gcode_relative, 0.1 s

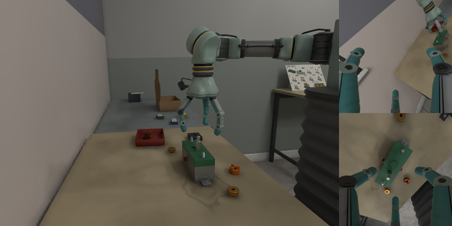R 508 -151 143, 0 -1 -100, -100 2 0, 96, tips 0 -54 147, 48 28 147, -49 28 147. L 417 309 325, 79 -61 -11, -61 -76 -21, 142, tips 0 82 147, 71 -41 147, -71 -41 147. Base. Camera 725 466 337, -18 -96 -23, -98 19 -2

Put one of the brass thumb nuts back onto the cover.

T1 G91 G1 X-2.7 Y10.2 Z-3.5 A0.0 B0.0 C4.5 S79.5
T1 M100 (index) -4.0 -2.3 0.0
T1 M100 (middle) 3.6 -2.1 0.0
